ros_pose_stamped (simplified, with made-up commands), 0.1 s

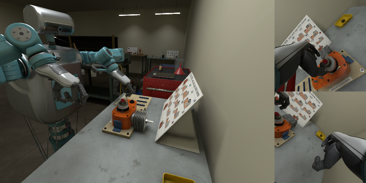R 475 -296 234, 0 0 -100, 100 -1 0, 27, tips 16 18 106, 16 76 108, 6 43 74. L 547 -45 171, 0 0 -100, -100 1 0, 15, tips 17 -26 107, 17 -68 108, 6 -44 74. Base. Camera 779 -577 430, -26 89 -37, 96 29 3
right_pose: {position: {x: 0.4751, y: -0.2961, z: 0.2335}, orientation: {x: 0.711, y: 0.703, z: 0.000, w: 0.001}}
right_gripper: {position: 0.0271}
right_thumb: {thumb_x: 0.0158, thumb_y: 0.0177, thumb_z: 0.1063}
right_index: {index_x: 0.0161, index_y: 0.0762, index_z: 0.1078}
right_middle: {middle_x: 0.0064, middle_y: 0.0433, middle_z: 0.0743}
left_pose: {position: {x: 0.5474, y: -0.0445, z: 0.1713}, orientation: {x: -0.704, y: 0.710, z: -0.002, w: 0.000}}
left_gripper: {position: 0.0150}
left_thumb: {thumb_x: 0.0170, thumb_y: -0.0259, thumb_z: 0.1069}
left_index: {index_x: 0.0171, index_y: -0.0681, index_z: 0.1076}
left_middle: {middle_x: 0.0058, middle_y: -0.0436, middle_z: 0.0738}
base: {forward: 0.0000, left: 0.0000, turn_left: 0.000}

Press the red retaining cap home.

right_pose: {position: {x: 0.4751, y: -0.2961, z: 0.2334}, orientation: {x: 0.711, y: 0.703, z: 0.000, w: 0.001}}
right_gripper: {position: 0.0266}
right_thumb: {thumb_x: 0.0160, thumb_y: 0.0180, thumb_z: 0.1069}
right_index: {index_x: 0.0161, index_y: 0.0758, index_z: 0.1077}
right_middle: {middle_x: 0.0064, middle_y: 0.0434, middle_z: 0.0736}
left_pose: {position: {x: 0.5474, y: -0.0446, z: 0.1758}, orientation: {x: -0.705, y: 0.710, z: -0.002, w: 0.000}}
left_gripper: {position: 0.0161}
left_thumb: {thumb_x: 0.0171, thumb_y: -0.0241, thumb_z: 0.1068}
left_index: {index_x: 0.0171, index_y: -0.0691, index_z: 0.1076}
left_middle: {middle_x: 0.0057, middle_y: -0.0437, middle_z: 0.0743}
base: {forward: 0.0002, left: 0.0000, turn_left: 0.000}
